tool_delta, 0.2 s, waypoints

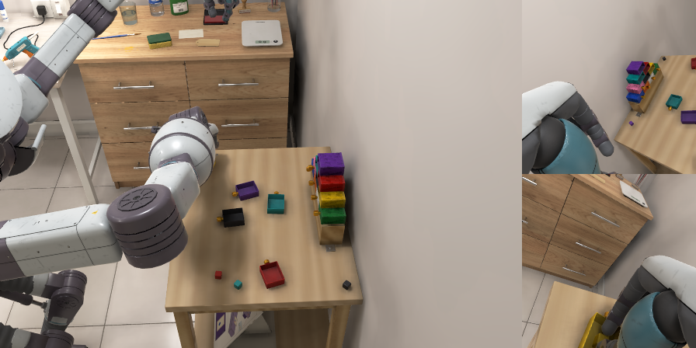R -173 1001 1114, 0 100 0, 28 0 96, 0, tips 22 43 153, 24 72 154, 9 54 89. L -118 626 1298, 0 100 0, -83 0 55, 11, tips 21 -35 153, 23 -80 154, 9 -54 92. Base. Camera 1834, 0 69 72, 100 1 0

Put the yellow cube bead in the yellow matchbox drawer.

R500500497500500500501t500500500i500501501m500500503 L501500501500499501498t500498500i499499500m500500500 B500500500
